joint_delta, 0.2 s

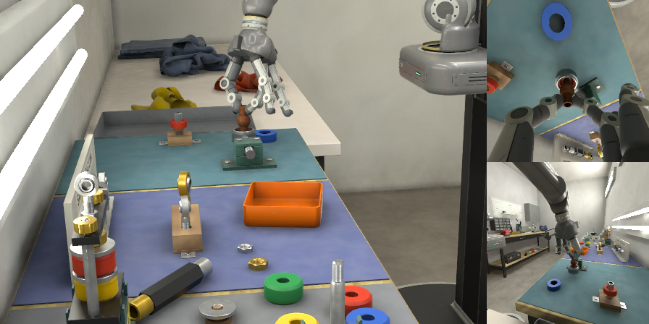R joints 30 31 44 114 -24 35 -124, 600 128 969, 20 26 -94, -71 70 5, 12, tips 0 -19 175, 30 103 173, 0 16 177, -30 97 175. Torso joints 770. Camera 839 1960 1399, -12 -95 -29, -99 14 -3

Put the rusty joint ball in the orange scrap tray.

R507472527484509548486488t500527486i500504497m500460477r500498500
